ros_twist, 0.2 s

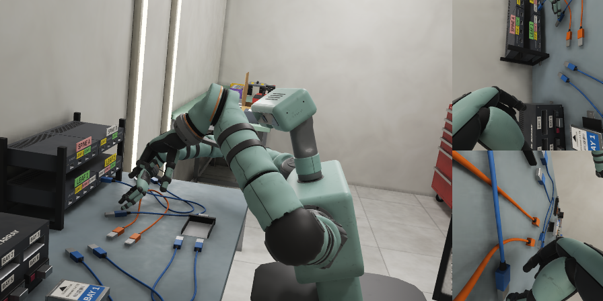R 624 -74 39, 63 31 -71, -44 90 0, 21, tips 13 15 105, 13 63 105, 5 36 62. L 447 346 260, 28 41 -87, -82 57 0, 59, tips 13 10 103, 13 -86 105, 5 -37 63. Base. Camera 204 1256 561, 10 -97 -23, -98 -13 11

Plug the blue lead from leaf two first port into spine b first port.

right_twist: {linear: {x: 0.001, y: 0.002, z: -0.087}, angular: {x: 0.00, y: -0.01, z: -0.14}}
right_gripper: {position: 0.016}
right_thumb: {thumb_x: 0.000, thumb_y: 0.012, thumb_z: 0.000}
right_index: {index_x: 0.000, index_y: -0.016, index_z: 0.000}
right_middle: {middle_x: 0.000, middle_y: 0.000, middle_z: 0.000}
left_twist: {linear: {x: 0.000, y: 0.000, z: 0.000}, angular: {x: 0.00, y: 0.00, z: 0.00}}
left_gripper: {position: 0.059}
left_thumb: {thumb_x: 0.000, thumb_y: 0.000, thumb_z: 0.000}
left_index: {index_x: 0.000, index_y: 0.000, index_z: 0.000}
left_middle: {middle_x: 0.000, middle_y: 0.000, middle_z: 0.000}
cmd_vel: {linear: {x: 0.000, y: 0.000}, angular: {z: 0.00}}
